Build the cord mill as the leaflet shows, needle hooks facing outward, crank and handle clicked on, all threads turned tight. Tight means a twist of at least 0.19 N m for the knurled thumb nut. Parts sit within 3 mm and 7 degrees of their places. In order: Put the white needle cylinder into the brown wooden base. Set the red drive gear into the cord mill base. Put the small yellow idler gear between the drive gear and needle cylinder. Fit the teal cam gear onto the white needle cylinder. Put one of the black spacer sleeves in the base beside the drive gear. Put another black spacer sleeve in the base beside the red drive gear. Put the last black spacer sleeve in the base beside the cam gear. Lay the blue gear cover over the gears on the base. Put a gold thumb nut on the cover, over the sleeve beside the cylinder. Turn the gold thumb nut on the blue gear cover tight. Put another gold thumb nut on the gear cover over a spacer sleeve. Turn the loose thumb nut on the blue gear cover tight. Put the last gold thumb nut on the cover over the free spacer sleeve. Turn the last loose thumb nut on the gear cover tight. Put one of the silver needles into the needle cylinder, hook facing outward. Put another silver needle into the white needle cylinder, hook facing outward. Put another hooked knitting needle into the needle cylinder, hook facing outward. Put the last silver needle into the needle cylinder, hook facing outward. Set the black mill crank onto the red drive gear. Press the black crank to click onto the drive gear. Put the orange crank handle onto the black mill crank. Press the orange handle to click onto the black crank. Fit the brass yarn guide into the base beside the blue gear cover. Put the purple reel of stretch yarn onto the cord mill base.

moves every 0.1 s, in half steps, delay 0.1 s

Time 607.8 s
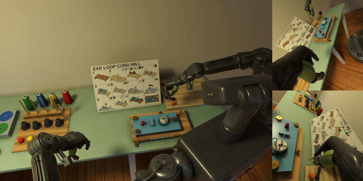C545 R541705443493600499404494526000t515540624i516552626m507545563r490543555l478542550e642642439 L436692351501600500440500420025t515481625i515426625m507456574r490460566l479461560e452653269

R468482409498464502500e462488509
R472488413498468502500e460488509
R479502432500476502500
R487520460500484502500
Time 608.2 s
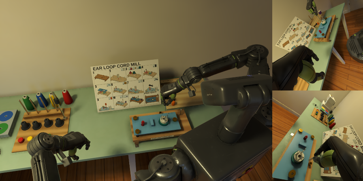C545 R534703423493600497400493501000t515540624i516552626m507545563r490543555l478542550e635638441 L435692351501600500440500420025t515481625i515426625m507456574r490460566l479461560e452653269

R497520481
hold
hold
R502498500
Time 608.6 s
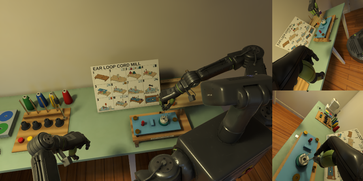C545 R532706420492600497400492497000t515540624i516552626m507545563r490543556l478542550e631640442 L436692351501600500439500420025t515481625i515426625m507456574r490460566l479461560e452653269

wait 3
R502498500
hold
hold
R502506498
R505512497502500502500
R505508495
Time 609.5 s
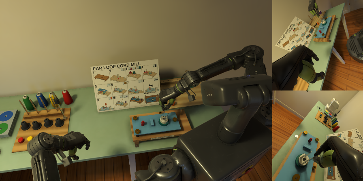C545 R532706420492600497400492497000t515540624i516552626m507545563r490543556l478542550e631640442 L436692351501600500440500420025t515481625i515426625m507456574r490460566l479461560e452653269

hold
hold
Rt504512496i502488496
R502500500
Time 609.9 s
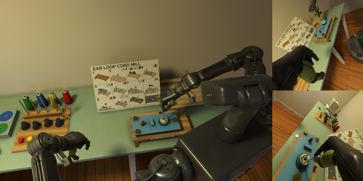C545 R532707419492600498400491497000t515540624i516552626m507545563r490543555l478542550e631641442 L436692351501600500440500420025t515481625i515426625m507456574r490460566l479461560e452653269

R502502500502500500500
R502502500
R502502500
R502504502
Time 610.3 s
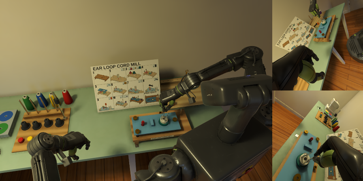C545 R532708419492600498400491497000t515539624i517552626m507545563r490543555l478542550e631642442 L436692351501600500440500420025t515481625i515426625m507456574r490460566l479461560e452653269

R500504502
R500504502
hold
R502502500
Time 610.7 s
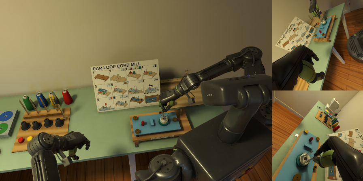C545 R532709420492600498400492497000t515539624i517552626m507545563r490543556l478542550e631642442 L436692351501600500440500420025t515481625i515426625m507456574r490460566l479461560e452653269

R502502498
R504502499
hold
R502500500
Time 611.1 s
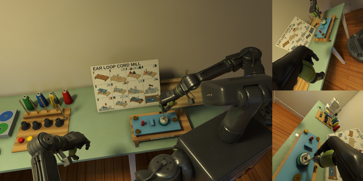C545 R532710420492600498400492497000t515539624i517552626m507545563r490543555l478542550e631643442 L436692351501600500440500420025t515481625i515426625m507456574r490460566l479461560e452653269

hold
hold
R502512498
R502526498
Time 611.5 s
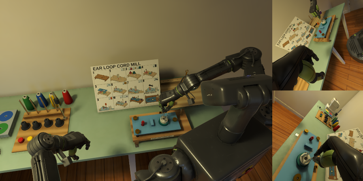C545 R532710420492600498400491497000t515539624i517552626m507545563r490543555l478542550e630643443 L436692351501600500440500420025t515481625i515426625m507456574r490460566l479461560e452653269

R502532500
R502528500500498500500
R502516500
hold
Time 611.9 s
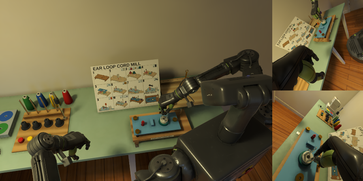C545 R532716420492600498400492496000t515539624i517552626m507545563r490543556l478542550e629647443 L436692351501600500440500420025t515481625i515426625m507456574r490460566l479461560e452653269

R504504499
hold
Rt502510497i501492497
Rt501503499i501497499
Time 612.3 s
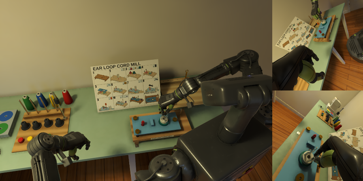C545 R532716420491600498400491496000t515539624i517552626m507545563r490543556l478542550e629647443 L436692351501600500440500420025t515481625i515426625m507456574r490460566l479461560e452653269

Rt500499500i500501500
Rt500498500i499504501
Rt501496500i499507501
Rt500493499i498513499m500499505r500498504l500498503
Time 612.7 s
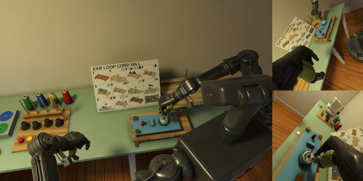C545 R532717420492600498400492496000t515536625i517551625m507545563r490543555l478542550e629647443 L436692351501600500440500420025t515481625i515426625m507456574r490460566l479461560e452653269

Ri498514498m500499506l500499503
Rt499498500i499508499m500500506r500498507l501498506
Rt500501500i500502500m500500503r500500504l501499503
Rm500500502r500500503l500500502
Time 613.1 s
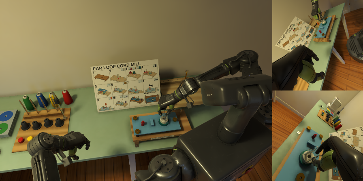C545 R532717420492600498400492496009t515530624i515564625m507544568r490541560l478540554e629648443 L436692351501600500440500420025t515481625i515426625m507456574r490460566l479461560e452653269

Ri500497500m499500502r500500502l501499503
Rt500501500m499500502r500500502
Rm500500502r500500502
Rm500500502r500500502l500500501
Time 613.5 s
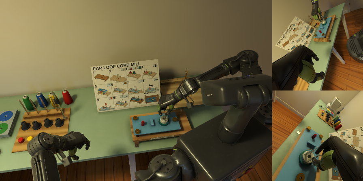C545 R532717420492600498400492496006t515532624i515562625m506544571r490541564l479539558e629647443 L436692351501600500440500420025t515481625i515426625m507456574r490460566l479461560e452653269

Rm500500502
Rm500500502r500499501l500500501
Rm500500502
R502496500
R502484500
R502468500
R502458498e503466494
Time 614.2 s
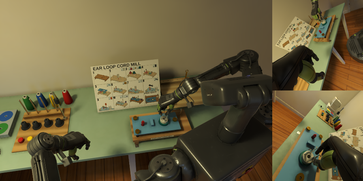C545 R532716420492600498400492496005t515532624i515561625m506544574r490540566l479538560e630647443 L436692351501600500440500420025t515481625i515426625m507456574r490460566l479461560e452653269

R504456501500504500500
R508466513498520498500
R516482531496538497500t500494500i500506500
R523506550496562497500t500489500i500511500
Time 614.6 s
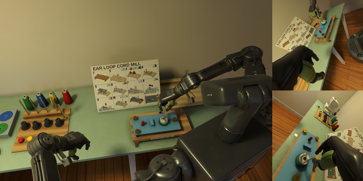C545 R532708421492600498400492502005t515532624i515561625m506544574r490540566l479538560e631641442 L435692351501600500440500420025t515481625i515426625m507456574r490460566l479461560e452653269

R529526565495584495500
R532534573495594495500
R532536575497596495500e479524509
R532536575497596495500e464518509
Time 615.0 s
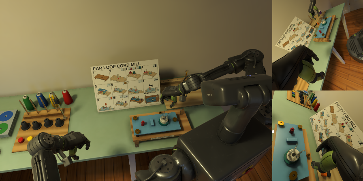C545 R538712434495600498417497555021t515522624i515572625m506544574r490540566l479538560e633647442 L436692351501600500439500420025t515481625i515426625m507456574r490460566l479461560e452653269

R532536575497598495500e456520510
R534538573497598495500e452524509 Le500494498
R534538573499596496500e448526509
R534538575499596496500e447528507
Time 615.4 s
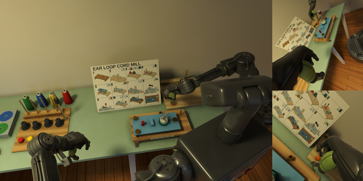C545 R545720450497600498474501597022t515521624i515572625m506544574r490540566l479539560e625651444 L435692351501600500440500420025t515481625i515426625m507456574r490460566l479461560e452653269

R534542573499596494500e443532504 Le498500502
R532538571499596494500e443534502
R531542567499590496500e448538499
R525546552500568498500e454534498
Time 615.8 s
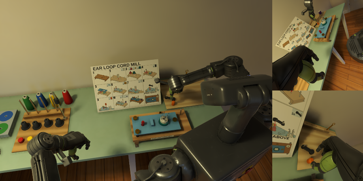C545 R551728466499600499544501590022t515521624i515572625m506544574r490540566l479539560e614658445 L435692351500600500440500420025t515481625i515426625m507456574r490460566l479461560e452653269

R518538533502544498500e470528496
R510522514e484518498
R504506503500506500500
hold
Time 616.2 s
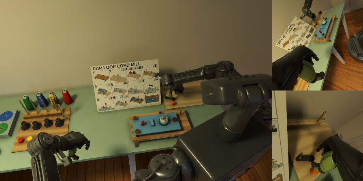C545 R555736474500600499573500568022t515521624i515572625m506544574r490540566l479539560e608664445 L435692351501600500440500420025t515481625i515426625m507456574r490460566l479461560e452653269

hold
R503518496502498500500
R505536495t500505500i499495500
R505542495
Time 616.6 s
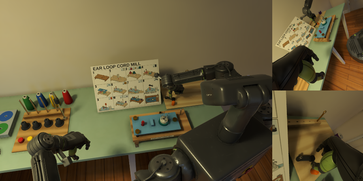C545 R555738474501600500573500568022t515521624i515572625m506544574r490540566l479539560e607665445 L436692351501600500439500420025t515481625i515426625m507456574r490460566l479461560e452653269

R502532498502500502500t500505500i500495500
R502518498t500504500i500494500
Rt500504500i501494500
Rt500504500i500494500
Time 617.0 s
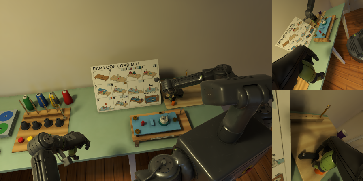C545 R555745474500600500573500568014t515527624i515567626m506544574r490540566l479539560e607669444 L436692351501600500439500420025t515481625i515426625m507456574r490460566l479461560e452653269

Rt500504500i501494500
Rt500504499i500494498
Rt501512496i502487495m500500497r500500498l500501498
Rt502520493i504480492r500500497l501500497
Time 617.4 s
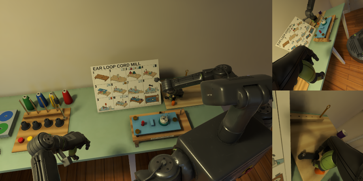C545 R555745474500600500573500568010t515529625i515563626m506544574r490540566l479539560e607669444 L436692351501600500440500420025t515481625i515426625m507456574r490460566l479461560e452653269

Rt502522493m500500497
Ri503480493m500500497r500500497l501500497
Rm500500497r500500497
Ri502480492m500500497l500500497
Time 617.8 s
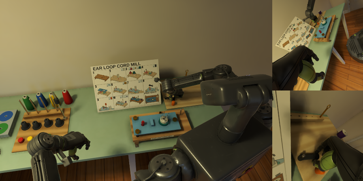C545 R555745474500600500573500568008t515530624i517562625m506544571r490540563l479539556e607669444 L436692351501600500440500420025t515481625i515426625m507456574r490460566l479461560e452653269

Rt503520493m500500497r500500497l500500498
R502494500
R502472500m500500497r500501497l500501498
R502446498
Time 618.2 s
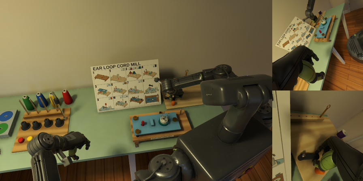C545 R555745474500600500573500568008t515530624i517561625m506544567r491540559l479539554e607669444 L436692351501600500440500420025t515481625i515426625m507456574r490460566l479461560e452653269

R502418498m500500497e511456506
R502400498r499501499l500501499e509446505
R502390500e512442504
R501392496498496500500e506434501
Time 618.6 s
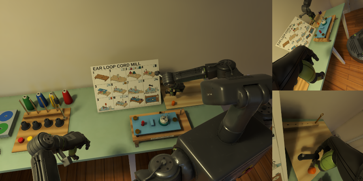C545 R555729474500600501573500568008t515530624i517561625m506544564r490541557l479540552e610660445 L436692351501600500440500420025t515481625i515426625m507456574r490460566l479461560e452653269

R492396487498478500500m500501499r500501499l500501499e510424497 Le502504500
R481408475500456500500e517434494
R468442457500428498500e527456494
R455472445500408500500e529474496
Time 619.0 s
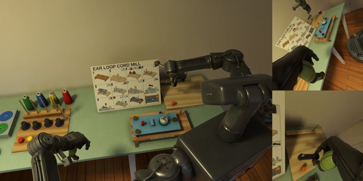C545 R553708471500600500561500579008t515530624i517562625m506545563r490542556l478541551e613646445 L436692351501600499440500420025t515481625i515426625m507456574r490460566l479461560e452653269

R452494439500398500500t504520493r500501499e533498498
R450496440500396500500
R450500438500396500500
R450498438500396500500
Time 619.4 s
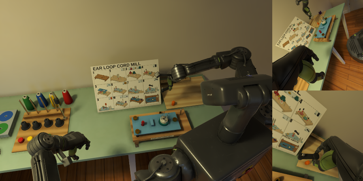C545 R543704458501600500493500600008t516530624i517562625m506545563r490543556l478542551e620643444 L436692351501600500439500420025t515481625i515426625m507456574r490460566l479461560e452653269

R450498438500396500500e525504497
R450498438498396502500e516504498
R450498438498396502500e504506501
R450498440498396502500e490504503
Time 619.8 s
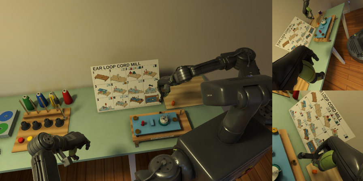C545 R531704445502600500425501566008t517530624i517562625m506545563r490543556l478542551e624644444 L436692351501600500439500420025t515481625i515426625m507456574r490460566l479461560e452653269

R451500445498402502500e473510504
R453498447498408502500
R455498447498408502500
R455498445498406502500e426554506
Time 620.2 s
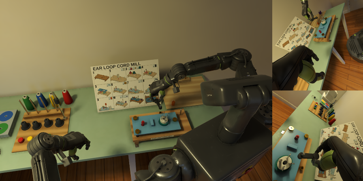C545 R521704433502600500400502498008t517530624i517562625m506545563r490543556l478542551e619646445 L436692351501600500439500420025t515481625i515426625m507456574r490460566l479461560e452653269

R453500443498402500500e409554499 Le500498500
R452500441500398502500e389540488
R454514441500402502500e382538477
R459528446500412502500e386536466 Le502498500
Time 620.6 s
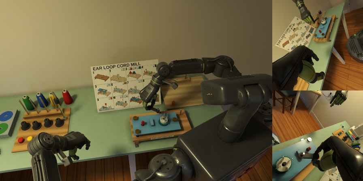C545 R510705421502600500426501432008t517530624i517562625m506545563r490543556l478542551e600657444 L436692351501600499439500420025t515481625i515426625m507456574r490459566l479461560e452653269

R473546460498434500500e410534467
R487544480500464502500e453530477
R499538496e483526490
R502514500e494506497
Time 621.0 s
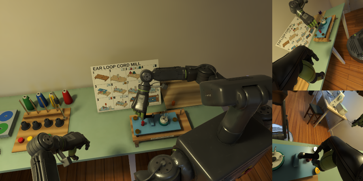C545 R503713412502600499467500406008t517530624i517562625m506545563r490543556l478542551e582664438 L435692351501600500440500420025t515481625i515426625m507456574r490460566l479461560e452653269

R504504501500500500500
hold
hold
R500502500496496499500
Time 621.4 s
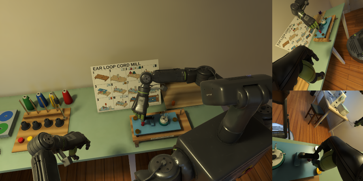C545 R503715412501600499468500405008t517530624i517562625m506545563r490543556l478542550e581665438 L436692351501600500440500420025t515481625i515426625m507456574r490460566l479461560e452653269

R498508500492494499500
R498510498492496497500
R500510498
R502510500
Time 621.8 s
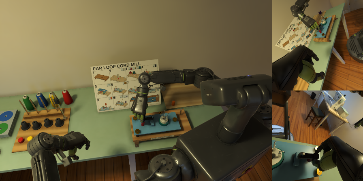C545 R502717412503600495471496405008t517530624i517562625m506545563r490543556l478542550e579667437 L435692351501600500440500420025t515481625i515426625m507456574r490460566l479461560e452653269

R504510501
R504512499
R502514498
R502510500
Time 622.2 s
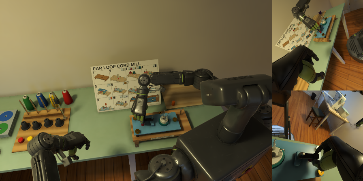C545 R502720412503600495471496404008t517530624i517562625m506545563r490543556l478542550e579668436 L436692351501600500439500420025t515481625i515426625m507456574r490460566l479461560e452653269

hold
hold
Rt501515496i501484495
Rt500505499i500495499
Rt500499500i500501500
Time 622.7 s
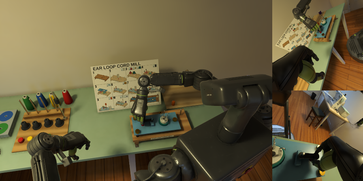C545 R502721412503600495471496405008t517531624i517562625m506545563r490543556l478542550e579669436 L436692351501600500440500420025t515481625i515426625m507456574r490460566l479461560e452653269

Rt500497500i501503500
Rt501495500i501505500
Rt499494500i499506500m500499505r500498504l500499503
Rt499497500m500499506r500499503
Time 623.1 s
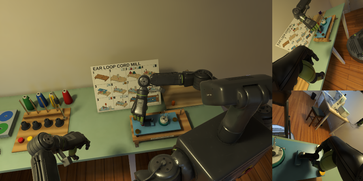C545 R502721412503600495471496405013t517527624i517565626m507545563r490543556l478542550e579669436 L435692351501600500440500420025t515481625i515426625m507456574r490460566l479461560e452653269

Rt498499500i498502499m500500506r500498507l501498506
R502496498m500500506r500499504l500499503
R502486498m500500502
R502476498t500505500i500496500m500499505r500500504l500500504
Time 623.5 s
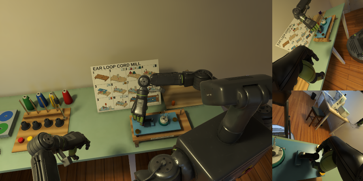C545 R502721412503600495471496405018t515524624i515570625m507544570r490541562l478540556e579669436 L436692351501600500439500420025t515481625i515426625m507456574r490460566l479461560e452653269

R504472499502500502500i500497500
R504476499504500503500t500504500i500497500
R502484500504500503500t500504500i500496500
R502492498504500503500
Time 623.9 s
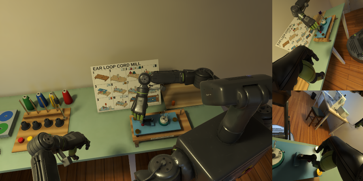C545 R502716412502600496471497404012t516529624i515567625m507543574r490540566l478539559e579667437 L436692351501600500440500420025t515481625i515426625m507456574r490460566l479461560e452653269

R504496499504500503500t500503500i500496500
R504498499504500501500t499503500i500496500
Rt499504500i500496500
Ri500496500
